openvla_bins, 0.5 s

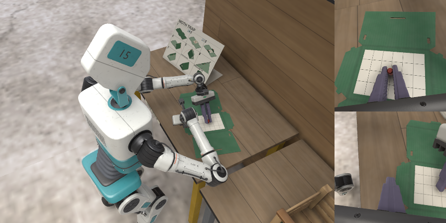R 80 65 1557, -8 19 98, 98 -14 11, 0. L 239 54 1618, 24 93 29, -91 32 -26, 13. Base. Camera 1284, -1 -65 -76

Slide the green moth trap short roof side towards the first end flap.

129 149 149 128 128 128 1 128 129 130 128 128 128 17 128 128 128
